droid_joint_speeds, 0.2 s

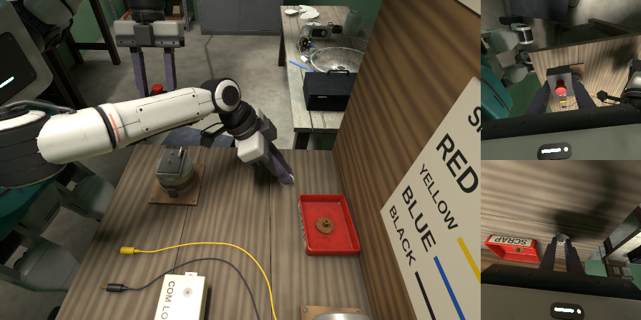R joints 93 -16 -110 37 -98 57 -127, 687 102 23, 55 8 -83, -14 99 0, 20. L joints -47 125 65 119 125 -70 -26, 381 145 160, 5 -36 -93, 99 13 0, 50. Torso joints 267. Base. Camera 664 -322 516, -14 67 -73, 98 19 -1

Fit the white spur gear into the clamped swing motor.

[0.00, 0.00, 0.00, -0.01, 0.00, 0.00, -0.02, 0.85, 0.00, 0.00, 0.00, 0.00, 0.00, 0.00, 0.00, 0.69, 0.000, 0.000, 0.000, 0.00]
